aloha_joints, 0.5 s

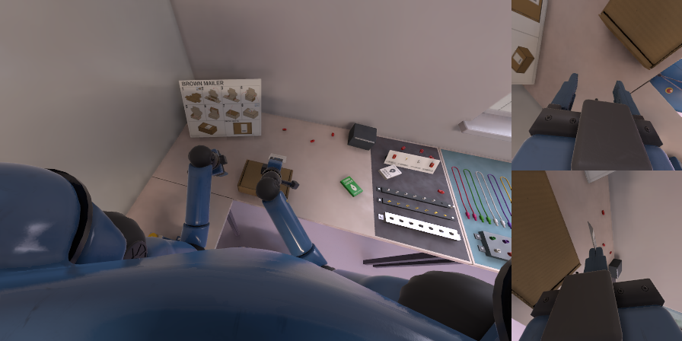R joints -42 0 114 -42 -72 -44, 521 -8 178, 85 -9 -53, 52 -5 85, 0. L joints 4 -2 125 4 -98 -68, 482 230 138, 42 -4 -91, -82 -43 -37, 68. Torso joints 650. Base. Camera 97 12 809, 50 8 -86, 17 -99 0
[0.073, -0.042, 2.186, 0.068, -1.711, -1.181, 0.72, -0.736, -0.008, 1.996, -0.730, -1.262, -0.775, 0.00, 0.650, 0.000, 0.000, 0.000]

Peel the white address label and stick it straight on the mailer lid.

[0.074, -0.042, 2.185, 0.070, -1.710, -1.182, 0.72, -0.904, -0.084, 2.014, -0.832, -1.332, -0.621, 0.00, 0.650, 0.000, 0.000, 0.000]
